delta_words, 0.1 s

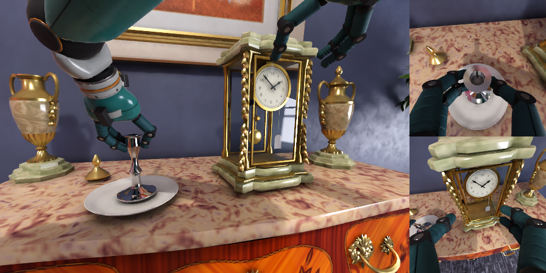R 180 -113 321, -9 53 84, 99 0 11, 80, tips 0 -49 145, 12 48 146, -12 48 146. L -165 62 376, -2 72 69, 100 2 0, 29, tips 0 25 145, 12 -23 147, -12 -18 147. Camera 1106, 0 12 99, 100 0 0

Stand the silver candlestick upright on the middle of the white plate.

R right 0 open 1t500500500i500500500m500500500 L down 6 near 1 close 15t500479493i500517495m500517494
